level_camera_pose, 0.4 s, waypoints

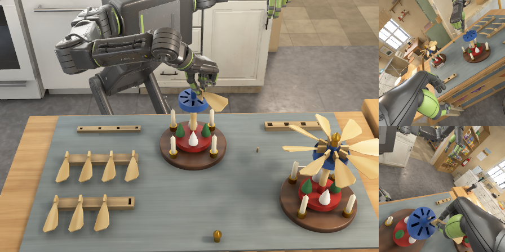R 34 759 1015, 7 100 0, 79 -5 61, 0, tips 15 40 124, 16 55 125, 6 45 63, -10 43 56, -22 42 51. L 267 698 1360, 0 100 0, -7 0 100, 32, tips 15 -23 124, 24 -71 125, 6 -70 126, -10 -40 66, -21 -39 60. Base. Camera 1008, 0 66 75, 100 0 0
R508690504507600500579495561000t500500500i500500500m500500500r500500500l500500500 L567674590500600500493500600032t500500500i500500500m500500500r500500500l500500500 B500500500

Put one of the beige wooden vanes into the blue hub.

R509690504507600501578494562000t502514495i503487495r500499500 L567674590500600500493500600033i500499500m500499500l499500500
